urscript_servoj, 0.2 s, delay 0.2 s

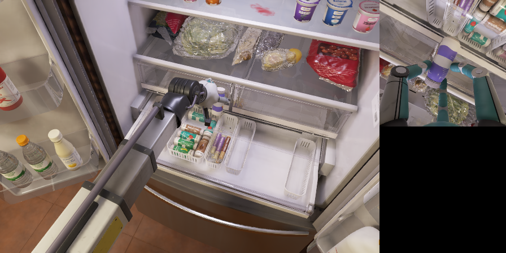R joints 50 103 103 -9 -46 -83, 558 -641 267, 36 -61 -71, 81 58 -8, 39, tips 0 -33 147, 21 14 145, -20 13 145. Torso joints 752. Camera -56 -300 1001, 57 -22 -79, -40 -92 -3
servoj([0.8655, 0.103, 0.103, -0.1647, -0.8000, -1.4509])
rq_move(185)
set_thumb([0.000, -0.033, 0.147])
set_index([0.021, 0.014, 0.145])
set_middle([-0.020, 0.013, 0.145])
set_torso([0.752])

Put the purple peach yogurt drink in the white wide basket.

servoj([0.7306, 0.110, 0.110, -0.2422, -1.0679, -1.3751])
rq_move(212)
set_thumb([0.000, -0.021, 0.143])
set_index([0.019, 0.004, 0.143])
set_middle([-0.021, 0.005, 0.144])
